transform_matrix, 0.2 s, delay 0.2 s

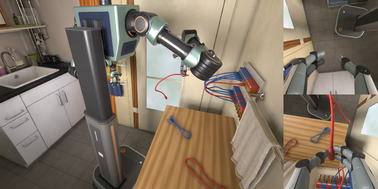R 344 -347 1157, 0 0 -100, 89 45 0, 9, tips 0 -12 143, 12 14 146, -12 15 146. L 279 257 929, 0 0 -100, -99 -10 0, 29, tips 0 24 146, 12 -23 147, -12 -23 146. Base. Camera -529 -649 1523, 69 51 -51, 59 -81 -2
right matrix: -0.447 0.894 -0.003 0.344 0.894 0.447 0.002 -0.347 0.003 -0.002 -1.000 1.157; gripper: 0.009; thumb: 0.000 -0.012 0.143; index: 0.012 0.014 0.146; middle: -0.012 0.015 0.146
left matrix: 0.101 -0.995 -0.002 0.279 -0.995 -0.101 0.000 0.257 0.000 0.002 -1.000 0.929; gripper: 0.029; thumb: 0.000 0.024 0.146; index: 0.012 -0.023 0.147; middle: -0.012 -0.023 0.146
base: 0.000 0.000 0.000

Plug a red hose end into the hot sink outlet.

right matrix: -0.443 0.896 -0.037 0.348 0.896 0.443 -0.014 -0.367 0.004 -0.040 -0.999 1.153; gripper: 0.000; thumb: 0.000 0.019 0.124; index: 0.012 -0.012 0.132; middle: -0.012 -0.014 0.132
left thumb: 0.000 0.023 0.146
